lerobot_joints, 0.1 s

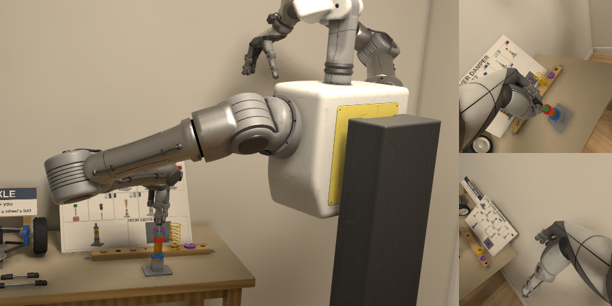R joints 94 74 -47 111 -94 98 -122, 524 -203 584, 0 0 -100, 100 0 0, 104, tips 9 -10 133, 25 112 135, 7 113 135, -11 113 131. L joints 45 57 -67 126 40 -54 36, 549 129 164, 1 1 -100, -68 73 0, 4, tips 17 -41 134, 26 -64 135, 6 -59 134, -11 -44 67. Torso joints 831. Base. Camera -839 1092 734, 74 -64 -21, -65 -76 6
{"right_j1.pos": 93.6, "right_j2.pos": 73.5, "right_j3.pos": -47.3, "right_j4.pos": 110.5, "right_j5.pos": -93.8, "right_j6.pos": 98.0, "right_j7.pos": -122.3, "right_grip.pos": 100, "right_thumb_x.pos": 8.8, "right_thumb_y.pos": -10.0, "right_thumb_z.pos": 133.1, "right_index_x.pos": 24.9, "right_index_y.pos": 112.3, "right_index_z.pos": 134.9, "right_middle_x.pos": 6.5, "right_middle_y.pos": 112.7, "right_middle_z.pos": 135.3, "right_ring_x.pos": -11.4, "right_ring_y.pos": 113.1, "right_ring_z.pos": 131.3, "left_j1.pos": 45.0, "left_j2.pos": 57.2, "left_j3.pos": -67.0, "left_j4.pos": 125.9, "left_j5.pos": 40.3, "left_j6.pos": -54.0, "left_j7.pos": 36.4, "left_grip.pos": 3, "left_thumb_x.pos": 17.0, "left_thumb_y.pos": -41.4, "left_thumb_z.pos": 133.9, "left_index_x.pos": 25.7, "left_index_y.pos": -63.7, "left_index_z.pos": 135.2, "left_middle_x.pos": 6.1, "left_middle_y.pos": -58.5, "left_middle_z.pos": 134.1, "left_ring_x.pos": -10.6, "left_ring_y.pos": -43.5, "left_ring_z.pos": 66.8, "t1.pos": 831.1, "forward.pos": 0.0, "left.pos": 0.0, "turn_left.pos": 0.0}

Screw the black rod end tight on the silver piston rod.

{"right_j1.pos": 93.6, "right_j2.pos": 73.5, "right_j3.pos": -47.3, "right_j4.pos": 110.4, "right_j5.pos": -93.9, "right_j6.pos": 98.0, "right_j7.pos": -122.4, "right_grip.pos": 100, "right_thumb_x.pos": 8.8, "right_thumb_y.pos": -9.9, "right_thumb_z.pos": 133.1, "right_index_x.pos": 24.9, "right_index_y.pos": 112.2, "right_index_z.pos": 134.9, "right_middle_x.pos": 6.5, "right_middle_y.pos": 112.7, "right_middle_z.pos": 135.4, "right_ring_x.pos": -11.4, "right_ring_y.pos": 113.0, "right_ring_z.pos": 131.4, "left_j1.pos": 55.9, "left_j2.pos": 60.6, "left_j3.pos": -74.6, "left_j4.pos": 120.4, "left_j5.pos": 68.8, "left_j6.pos": -41.0, "left_j7.pos": 0.6, "left_grip.pos": 0, "left_thumb_x.pos": 18.1, "left_thumb_y.pos": -57.3, "left_thumb_z.pos": 127.9, "left_index_x.pos": 23.8, "left_index_y.pos": -53.9, "left_index_z.pos": 131.8, "left_middle_x.pos": 5.9, "left_middle_y.pos": -53.4, "left_middle_z.pos": 131.9, "left_ring_x.pos": -10.6, "left_ring_y.pos": -43.5, "left_ring_z.pos": 63.8, "t1.pos": 830.9, "forward.pos": 0.2, "left.pos": 0.0, "turn_left.pos": 0.0}
